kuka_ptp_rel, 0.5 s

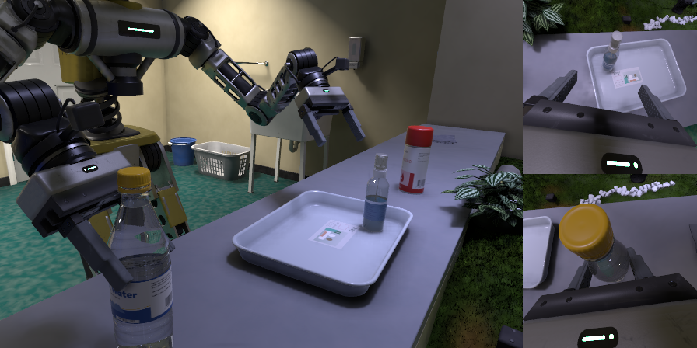R joints 28 48 -16 84 -124 56 -7, 592 -386 119, 70 16 -70, 23 -97 0, 59. L joints 39 26 -30 102 -147 79 16, 577 147 174, 64 -24 -73, -34 -94 0, 110. Torso joints 385. Camera 890 -602 321, -54 79 -28, 82 58 3

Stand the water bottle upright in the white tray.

R: PTP_REL {A1 2.66, A2 0.97, A3 1.76, A4 2.86, A5 0.27, A6 5.53, A7 1.70}
R: GRIP(48.9)
L: PTP_REL {A1 -0.12, A2 0.04, A3 0.01, A4 0.04, A5 -0.03, A6 -0.11, A7 0.00}
SET_torso({t1 0.8})
